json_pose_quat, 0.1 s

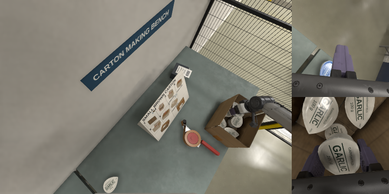R 410 -587 1010, 0 1 -100, -12 99 1, 61. L -361 -82 1097, -45 -58 -68, -88 14 46, 0. Base. Head 0 69. Camera 216 0 1766, 36 0 -93, 0 -100 0
{"right": {"position": [0.410, -0.587, 1.010], "rotation": [0.000, 0.060, -0.998, -0.006], "gripper": 0.061}, "left": {"position": [-0.361, -0.082, 1.097], "rotation": [0.397, 0.653, -0.643, 0.049], "gripper": 0.000}, "base": [0.000, 0.000, 0.000], "head": [-0.001, 1.199]}

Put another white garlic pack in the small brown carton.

{"right": {"position": [0.430, -0.596, 0.964], "rotation": [-0.001, 0.060, -0.998, -0.002]}}
